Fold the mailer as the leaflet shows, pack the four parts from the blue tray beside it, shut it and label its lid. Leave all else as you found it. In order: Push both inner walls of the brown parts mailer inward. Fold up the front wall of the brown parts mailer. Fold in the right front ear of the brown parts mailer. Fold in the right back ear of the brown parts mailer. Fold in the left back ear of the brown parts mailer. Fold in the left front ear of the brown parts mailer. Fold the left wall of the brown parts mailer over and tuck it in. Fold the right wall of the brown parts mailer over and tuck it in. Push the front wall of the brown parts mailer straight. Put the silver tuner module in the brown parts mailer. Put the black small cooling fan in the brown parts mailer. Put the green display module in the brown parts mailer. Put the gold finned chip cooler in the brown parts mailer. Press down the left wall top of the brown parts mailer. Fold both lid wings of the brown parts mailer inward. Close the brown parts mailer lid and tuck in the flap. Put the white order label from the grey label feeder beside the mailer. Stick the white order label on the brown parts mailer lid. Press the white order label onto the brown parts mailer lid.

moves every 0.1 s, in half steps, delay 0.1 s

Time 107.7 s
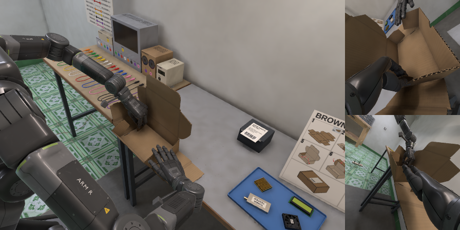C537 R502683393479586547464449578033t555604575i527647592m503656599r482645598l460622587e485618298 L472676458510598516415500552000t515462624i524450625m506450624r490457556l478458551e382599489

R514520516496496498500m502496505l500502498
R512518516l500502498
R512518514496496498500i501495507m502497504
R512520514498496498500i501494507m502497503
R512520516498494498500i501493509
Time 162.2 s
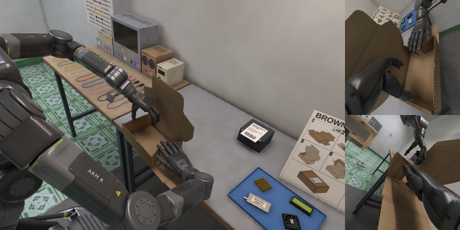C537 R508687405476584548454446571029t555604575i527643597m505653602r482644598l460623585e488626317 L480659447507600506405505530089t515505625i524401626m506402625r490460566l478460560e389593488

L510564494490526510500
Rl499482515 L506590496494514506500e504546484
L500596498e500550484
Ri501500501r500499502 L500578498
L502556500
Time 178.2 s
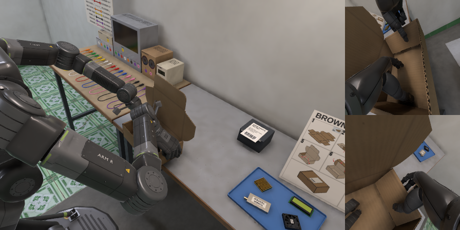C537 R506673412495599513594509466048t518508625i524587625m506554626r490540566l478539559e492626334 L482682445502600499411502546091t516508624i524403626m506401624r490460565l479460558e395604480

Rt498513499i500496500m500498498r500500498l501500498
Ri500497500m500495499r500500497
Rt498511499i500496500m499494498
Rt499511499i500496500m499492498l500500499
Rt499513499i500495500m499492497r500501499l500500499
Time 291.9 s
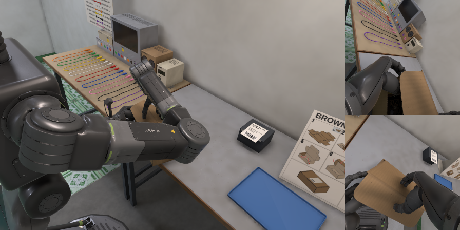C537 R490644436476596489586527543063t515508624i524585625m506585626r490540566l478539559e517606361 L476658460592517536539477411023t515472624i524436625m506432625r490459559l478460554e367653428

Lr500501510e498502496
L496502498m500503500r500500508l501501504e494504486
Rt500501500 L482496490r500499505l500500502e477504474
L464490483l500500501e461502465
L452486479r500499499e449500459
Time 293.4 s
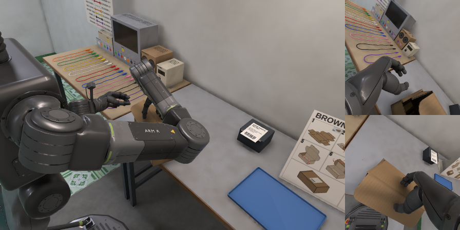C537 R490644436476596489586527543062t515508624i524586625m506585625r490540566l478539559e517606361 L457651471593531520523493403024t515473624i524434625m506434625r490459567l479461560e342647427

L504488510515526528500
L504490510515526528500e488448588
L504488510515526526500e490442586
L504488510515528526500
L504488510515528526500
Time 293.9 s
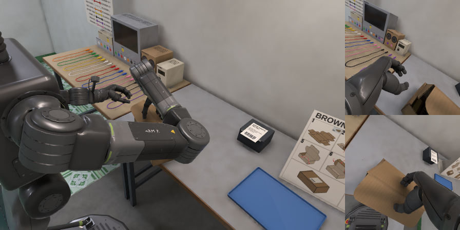C537 R490644436476596489586527543062t515508624i524586625m506585625r490540566l478539559e517606361 L458649473586551504499509400024t515473624i524434625m506434625r490459567l479461560e339636447

L504488508515526526500
L506490508515526526500
L506490508515526526500
L506490510515528526500
L504488508515528526500
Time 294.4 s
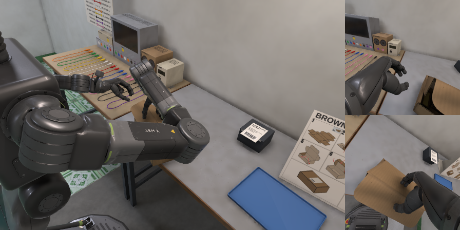C537 R490644436476596489586527543062t515508624i524586625m506585625r490540566l478539559e517606360 L459647476571570493473518405024t515473624i524434625m506434625r490459567l479461560e339622462

L506486508515528526500
L506488508515526526500
L506490508515526526500
L506490508515526528500
Rt500501500 L508488506515526528500
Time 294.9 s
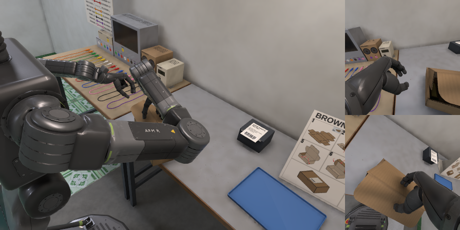C537 R490644436476596489586527543062t515508624i524586625m506585625r490540566l478539559e517606360 L459646479551585488447520418024t515473624i524434625m506434625r490459567l479461560e343611472

L508488506515526526500
L508490504515528526500
L506490506515528526500
L506490506515526526500
Rm500499499 L508492506514526524500
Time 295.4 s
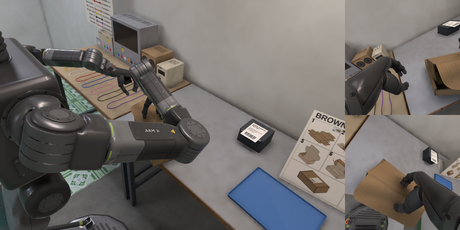C537 R490644436476596489586527543062t515508624i524586625m506585625r490540566l478539559e517606360 L460643482524597491423513437024t515473624i524434625m506434625r490459567l479461560e352604479

L514494504514530524500
L520496506512532522500
L528500507512532518500
L538504507510536512500
Rm500500501 L548508507506538508500
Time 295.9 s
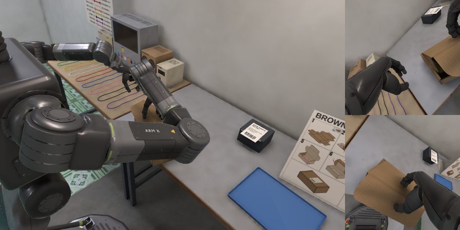C537 R490644436475596488586527543062t515508624i524586625m506585624r490540566l478539559e517606360 L464643484505600497409504458024t515473624i524434625m506434625r490459567l479461560e361602482

Rt500502500 L556512507504538504500
L560514507502538500500
L562514507502540498500
L562516509502540498500
L566516509502540496500
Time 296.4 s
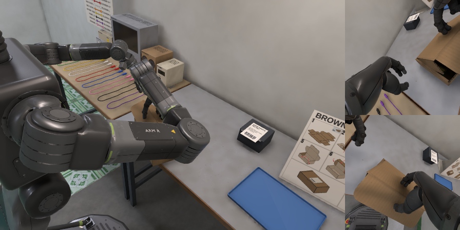C537 R490644436476596489586527543062t515509624i524586625m506585625r490540566l478539559e517606360 L480647487501600500400501496024t515473624i524434625m506434625r490459567l479461560e379604482

L564516505500540498500
L566516497500540498500
L566516485502540498500
L565518459502538498500
L565518433502536500500e585500468
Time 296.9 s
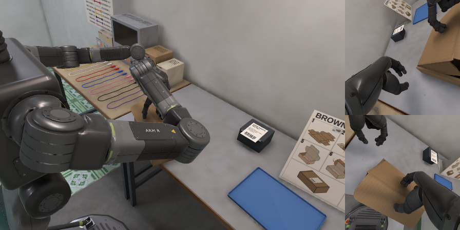C537 R490644436476596489586527543062t515509624i524586625m506585625r490540566l478539559e517606361 L495651488502600499404503527024t515473624i524434625m506434625r490459567l479461560e396605479

Rt501501500 L558520411502530502500
Rm500501500 L552516401504526502500
L548516395502524502500
Rt500501500 L544516401502522502500
Rm500500501 L527510435502514502500
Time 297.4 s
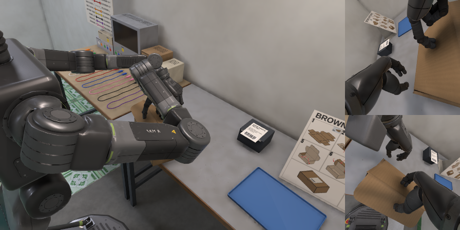C537 R490644436476596489586527543062t515508624i524586625m506585625r490540566l478539559e517607361 L510656467501600500415501552024t515473624i524434625m506434625r490459567l479461560e414606470

L509502472
hold
L498498498
L498502498
L498516498
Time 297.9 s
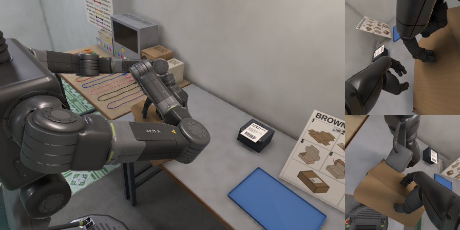C537 R490644436476596488586527543063t515508624i524586625m506586626r490540566l478539559e517606361 L514657459500600500418500557024t515473624i524434625m506434625r490459567l479461560e419607467

Rm500499499 L498532496
L498538496
L500534496
L500528498
Rm500499500 L498524498
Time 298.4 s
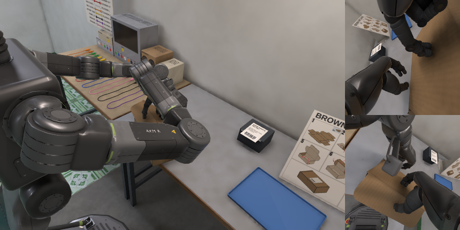C537 R490644436475596488586527543062t515508624i524586625m506586625r490540566l478539559e517607361 L514665459500600500418500557024t515473624i524434625m506434625r490459567l479461560e419610465

hold
L498504496
hold
Rm500499500
Lt501500500
hold
R498502496502502494500i500494500m500494500 Lt502501500
R496506496508502482500i500489500m500489500
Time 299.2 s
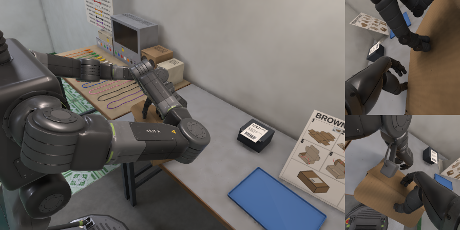C537 R490644436475596488586527543062t515508624i524586625m506586625r490540566l478539559e517607361 L514668459500600500418500557023t514472624i524434625m506434625r490459567l479461560e420611464

R492508496511502474500t500509500i500497500m500497500
R492510494513504472500r500501499l501500499
R492512496515504470500t501512500i500500499m500499500r500501498l501500498
R494516496515502470500i500498500
R496518496513500470500i500497500m500497499
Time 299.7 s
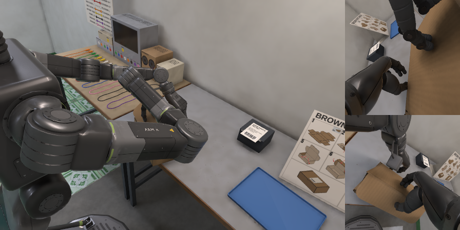C537 R489646436496600498591505542052t514514624i524580625m506581625r490541565l479539558e516608362 L514668459500600500418500557023t514472624i524434625m506434625r490459567l479461560e420611464

R496520494513500468500r500500499e486502518
R494520494513500468500 L498498496500500500500t503501501
R496516496512500476500
R498512496
hold
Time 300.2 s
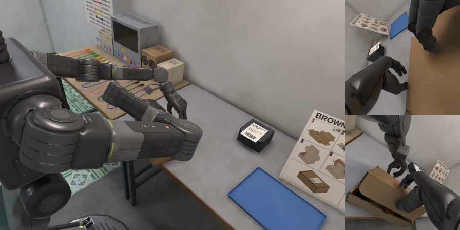C537 R489650436521597509588477541047t514516624i524577625m506578624r490541563l479539557e514609365 L514668459500600500418500558023t514472624i524434625m506434625r490459567l479461560e420611464

Rl500501499 Lt503502500
hold
R500500496
hold
R500500498
hold
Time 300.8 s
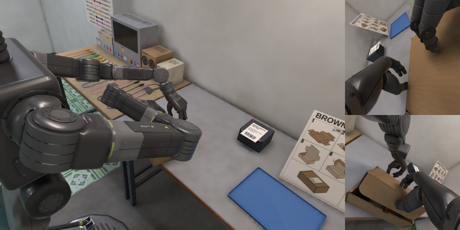C537 R488650436522597510588476541047t514516624i524577625m506578624r490541563l479540556e513609365 L514668459500600500418500558024t515472624i524434625m506434625r490459567l479461560e420611464

R502500498
R502504498502500498500 Lt503501500
R502510498504500492500
R502514498506502488500
Rr500500499 Lt504502501
R502506498
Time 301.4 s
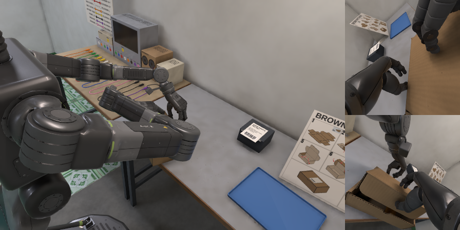C537 R488652436526596512587471540047t514516624i524577625m506578624r490541563l479540556e513610365 L514668459500600500418500558023t515472624i524434625m506434625r490459567l479461560e420611464

R504502498502500498500
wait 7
Lt504502500
hold
hold
hold
hold
R500508498502500494500
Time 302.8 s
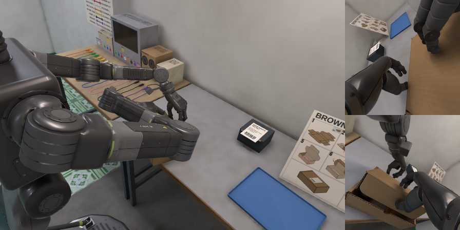C537 R488652436527595513587470540047t514516624i524577625m506578624r490541562l479540556e512610365 L514668459500600500418500558023t515472624i524434625m506434625r490459567l479461560e420611464

R496516496506500488500
R494520494506500486500
R494520492508500486500
R492520492506500488500
R490520492506500488500e484504518
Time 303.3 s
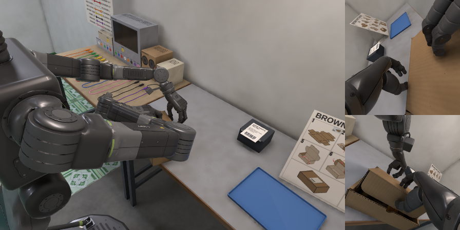C537 R487656435535592517583461539046t515517624i524578625m506578624r490541562l479540556e510612367 L514668459500600500418500558024t515473624i524434625m506434625r490459567l479461560e420611464

R490520494504500490500t500507499i500496500m500497500e489480532
R492518494504500492500m500496500e493462540
R498512494502502496500e495468532
hold
L498498496
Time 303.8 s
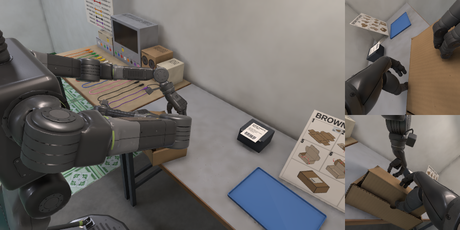C537 R485659434542589520580454537047t514517624i524578625m506579625r490541562l479540556e508608372 L514668459500600500418500558024t516473624i524434625m506434625r490459567l479461560e420611464

Lt502501500
R502502496498500502500t501505500i500497500m500497500
R502500498494500514500t500502500i500499500m500499500 Lt502500500
R502500498489500526500t500499500i500501500m500501500 Lt502500501
R504498498485500534500m500502500
R504500498485500534500t500499500i500502500m500502500
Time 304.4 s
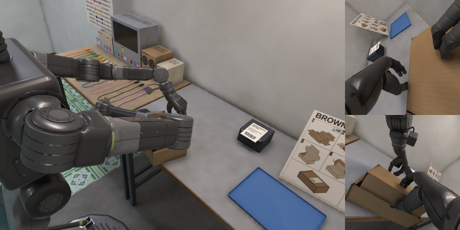C537 R485659434532594515585465539050t514515625i524579625m507580625r490541562l479540556e511607370 L514668459500600500418500558024t516473625i524434625m506434625r490459567l479461560e420611464

R502502498485500534500t500498500i500503500m500502500e516492484 Lt501500500
R500506498485500534500t500496500i500505500m500504500
R500508498485500534500i500505500
R500514496487500532500m500504501 Lt501499499
R500516496491500526500
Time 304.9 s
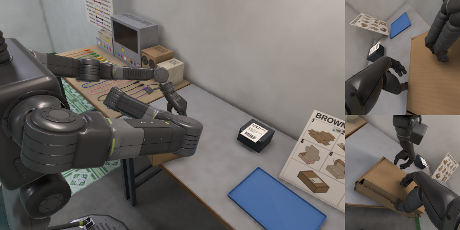C537 R484660434506600502591493542057t514512625i524583625m507583624r490541562l479540556e515606365 L514668459500600500418500558024t516473625i524434625m506434625r490459567l479461560e420611464

R502520496492500520500
R500520496494498512500
R500518496496500506500
R500504496498500504500m500501500
R502490496e500488508 Lt500500501
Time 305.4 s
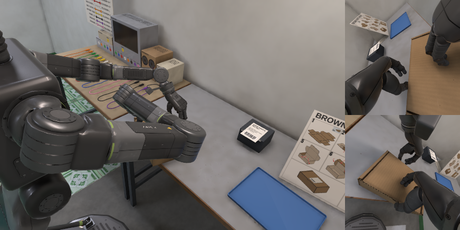C537 R484663434492600497590509542059t514511625i524584625m506585625r490541562l479540556e516608362 L514668459500600500418500558023t516472624i524434625m506434625r490459567l479461560e420611464

R504478498i500499500 Lt500501501
R504470500t500499500m500498500r500500501
R500478496m500497500r500500502l500500502
Ri500499500
Rt501500500r500500502l500499502
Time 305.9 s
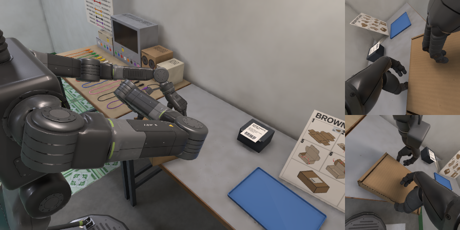C537 R485659434490599496590511542059t514511625i524584625m506584625r490541563l479540557e517605363 L514668459500600500418500557024t515473625i524434625m506434625r490459567l479461560e420611464

Rr500500502
R500500496500498498500 Lt500500499
R500500482506494488500l500500501
R499500466512490478500
R499500456515486474500
R499502456515486474500
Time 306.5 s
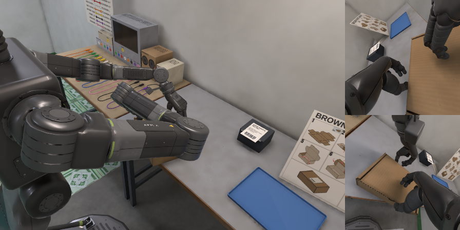C537 R485659430501600501589499546058t515511625i524584625m506583625r490541566l478539559e518605360 L514668459500600500418500557023t515472624i524434625m506434625r490459567l479461560e420611464

R501506458515486474500
R503510462515486474500e506500490
R505516462515486474500e504502490
R507522464517488474500e502508490
R507526464517488474500e500512488 Lt500500501
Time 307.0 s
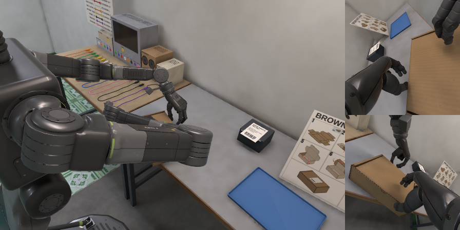C537 R487661421523596516579472555058t515511625i524584625m506583625r490541566l478539560e520606355 L514668459500600500418500557023t515472624i524434625m506434625r490459567l479461560e420611464

R509526468517488476500
R514518480514492484500
R520512494506494492500
R524506498502494496500 L500498498500496500500
R522502496502492498500 L502498500500492500500
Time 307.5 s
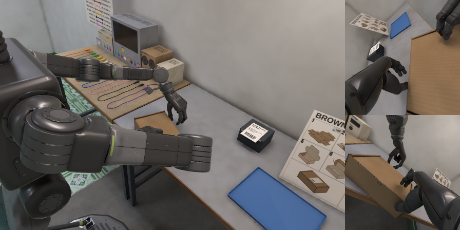C537 R491666417535589529569455557058t515511625i524584625m506583625r490541566l478539560e522607350 L514668459500600500418500557023t515472625i524434625m506434625r490459567l479461560e420611464

R526500491500488500500 L502498504500486500500
R532498491500484500500t499500500 L502498504500484500500
R536498493500480500500e525456467 L502500506500482500500
R536500493500480500500 L504500506502480500500
R538498493500480500500e521468452 L502500506502478500500
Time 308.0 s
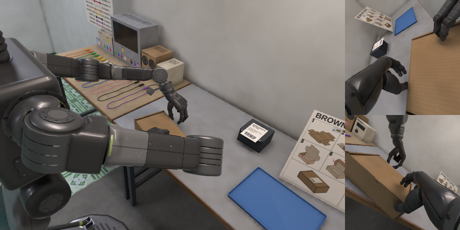C537 R497666417532589533562455564059t516510625i524584625m506583625r490541566l478539560e526601343 L515668461500600500412500548023t515472625i524434625m506434625r490459567l479461560e419611464

R538500493500480500500e515484442 L502498504500480500500
R534500495502482500500e511488448 L502498504500484500500
R530498497502484500500t499502499e507488460 L504496504500486498500
R522498500500488500500e503492472 L502498502500488498500
R516500498500492500500e502498480 L498500502500490500500
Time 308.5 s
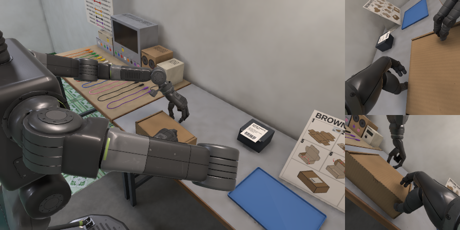C537 R507666416526589538549454574058t515510624i524584625m506583625r490541566l478539560e530595328 L516668463500600500405500532023t515472625i524434625m506434625r490459567l479461560e417612466

Rt499501500e500502492
R504500496
hold
hold
R496486476502500500500i500497500m500498500 L502470498t500497499i500503500m500502500
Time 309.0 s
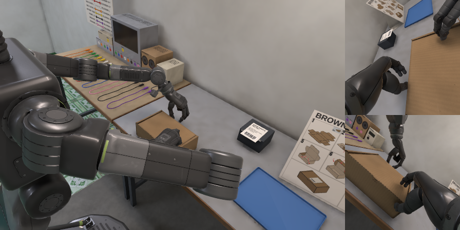C537 R508666417524589538548455575058t515510624i524584625m506583625r490541566l478539560e530596326 L516668464500600500404500528023t515472625i524434625m506434625r490459567l479461560e416612466

R497474454504500498500t500501500i500491500m500492500 L502440500t500494500i500505500m500504501
R527468439508504494500i500488500m500488500e501480442 L490424500502490504500i500505500
R563472439514508490500i500488500m500488500e494486420 L470434499500478508500t500496500i500505500m500505500
R585474442518510486500t501506500i500499500m499500500e488490406 L454452499498470510500t500499500i500501500m500502500r500500499
R591476442518510486500t502521498i499495499m500496498r500500498l500500498 L446468499498464512500t501492498i499504499m500505498r500500498l500500499
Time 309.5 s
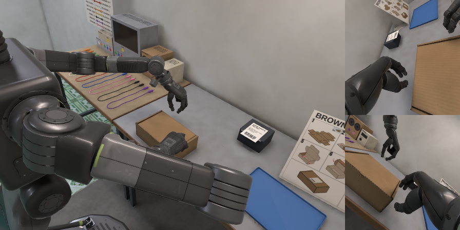C537 R516659405530585543548447570044t515511624i524570625m506571625r490541566l478539560e530592312 L513654465497600500402497519012t515466624i524440626m506439626r490459567l479461560e414607470

R595476458518508486500t500504500i500497500m500497500r499500500l501500500 L442476495498462514500t500499500i500501500m500502500r500500499l501500500
R602480478518510486500t500503501m500496501 L440478495498462514500t500496499i499503499m500503499
R602488506518510486500t499501501m500498501r500500501l500500501e504500512 L440478497498462514500t501491497i499505498m500504498r500500498l500500498
R599492530518510486500t500504500e511508542 L442480497498462514500t500502500i500499500m501500500r500500501l499500500e472484519
R593496546516508486500t500505500m500499500e515514558 L442480497498462514500i501498501m500499501l500500501
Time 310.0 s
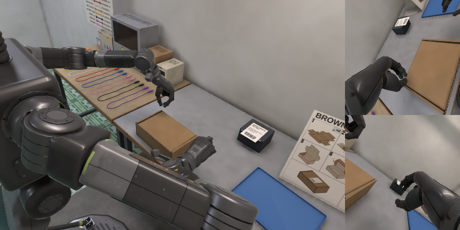C537 R542654401544573553545431557030t515523624i524568625m506568625r490541566l479539559e527590298 L497648464487599496402486486000t516458622i523445624m506444624r490459565l479461558e404604477

R593496550516508486500t501512497i499494498m500494498r500500499l500500499e513520564 L440476497498462514500
R591496550516508488500t500501500i500499500m500500501r500499500l501500500e511522570 L440478495498462516500
R591498550516508488500t500506499i499497500m500497500r500500499l501500500 L446478495498464514500
R589504552514510488500t499496501i500503501m500503501r500500501 L466486497500476510500
R589516552514508488500
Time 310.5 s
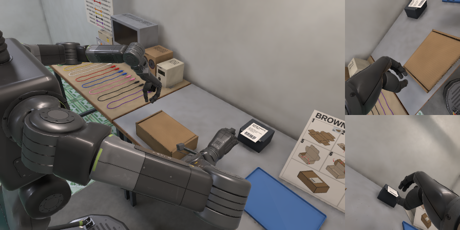C537 R566653415556559558540419544020t515530623i523565625m506565625r490540565l479539559e530595312 L482643464478597488414475455008t515465624i524442625m506442625r490459566l479461560e397601480

R585530552512508490500e488548600 L498498496
R577540548510506492500e480552606
R545528531506504496500e484538578
R516512510504502498500
R500500496
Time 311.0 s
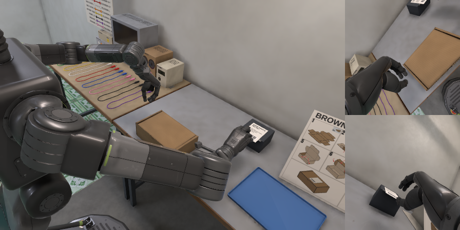C537 R584660427562550560536414535025t515527624i523567625m506567625r490540566l479539559e527605332 L482643464477597488415474454008t515465624i524442625m506442625r490459566l479461560e397601480

hold
hold
hold
L502500498
L502500498
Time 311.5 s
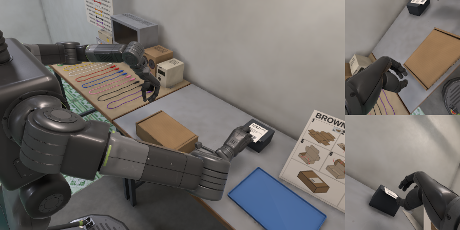C537 R584659427562550560536413534025t515527624i523567625m506567625r490540566l479539559e526606332 L482642464477597488415474454008t515465624i524442625m506442625r490459566l479461560e397601480

hold
hold
R508506506
R520516518500502500500
R524520523
R524520523
